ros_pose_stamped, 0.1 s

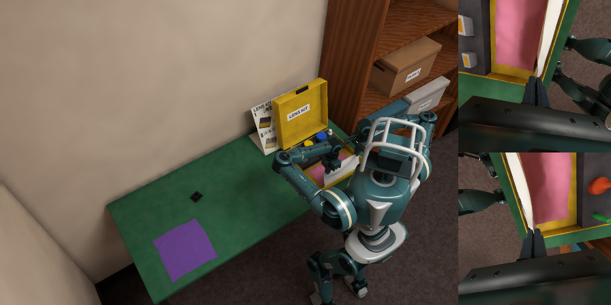R 347 -235 134, 0 0 -100, 100 0 0, 2. L 344 -34 125, 0 1 -100, -100 -1 0, 2. Base. Camera -488 932 1764, 58 -28 -77, -51 -86 -7
right_pose: {position: {x: 0.3473, y: -0.2346, z: 0.1341}, orientation: {x: -0.706, y: -0.708, z: -0.001, w: 0.001}}
right_gripper: {position: 0.0023}
left_pose: {position: {x: 0.3440, y: -0.0338, z: 0.1250}, orientation: {x: -0.711, y: 0.704, z: 0.004, w: 0.005}}
left_gripper: {position: 0.0023}
base: {forward: 0.0000, left: 0.0000, turn_left: 0.000}

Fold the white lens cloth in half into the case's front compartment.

right_pose: {position: {x: 0.3570, y: -0.2350, z: 0.1259}, orientation: {x: -0.706, y: -0.708, z: -0.001, w: 0.000}}
right_gripper: {position: 0.0012}
left_pose: {position: {x: 0.3545, y: -0.0335, z: 0.1178}, orientation: {x: -0.710, y: 0.704, z: 0.003, w: 0.005}}
left_gripper: {position: 0.0021}
base: {forward: 0.0000, left: 0.0001, turn_left: 0.000}
